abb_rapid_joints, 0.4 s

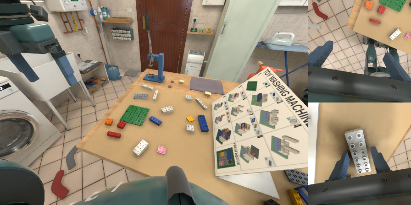R joints 91 56 -113 54 -76 73 -27, 525 -516 34, 0 0 -100, 38 -92 0, 48. L joints -6 121 32 113 128 -97 36, 333 328 336, 0 0 -100, 0 -100 0, 110. Torso joints 373. Base. Camera 112 14 488, 74 12 -66, 16 -99 0
T_ROB_R: MoveAbsJ [91.4,56.0,-112.9,54.0,-76.1,73.0,-26.8], vmax, fine, tool0;
T_ROB_R: g_MoveTo 47.6;
T_ROB_L: MoveAbsJ [-6.0,120.9,31.5,113.1,127.9,-97.3,36.1], vmax, fine, tool0;
T_ROB_L: g_MoveTo 110.0;
Set_torso [372.8];
Set_base [0.0,0.0,0.0];

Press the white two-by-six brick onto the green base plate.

T_ROB_R: MoveAbsJ [91.2,55.9,-112.9,53.8,-76.0,72.9,-26.9], vmax, fine, tool0;
T_ROB_R: g_MoveTo 7.6;
